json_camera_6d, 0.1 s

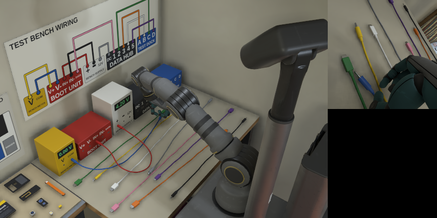R -21 33 1558, -20 72 66, 96 29 -2, 2, tips 14 28 91, 15 50 92, 6 36 62. Base. Camera 995, 2 -80 -61
{"arm": {"position": [-0.021, 0.033, 1.558], "rotation": [0.202, -0.632, 0.748, 0.958, 0.287, -0.016], "gripper": 0.002, "thumb": [0.014, 0.028, 0.091], "index": [0.015, 0.050, 0.092], "middle": [0.006, 0.036, 0.062]}, "base": [0.000, 0.000, 0.000]}

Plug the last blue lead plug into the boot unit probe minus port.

{"arm": {"position": [-0.021, 0.048, 1.575], "rotation": [0.172, -0.636, 0.752, 0.963, 0.270, 0.008], "gripper": 0.000, "thumb": [0.015, 0.031, 0.089], "index": [0.016, 0.045, 0.089], "middle": [0.006, 0.037, 0.062]}, "base": [0.000, 0.000, 0.000]}
